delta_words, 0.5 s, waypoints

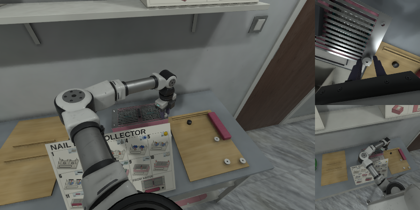R 41 564 512, 0 100 -1, 67 0 74, 33. Base. Camera 673, 0 70 72, 100 0 0

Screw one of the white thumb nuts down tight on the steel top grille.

R right 0 ccw 65 B500500500
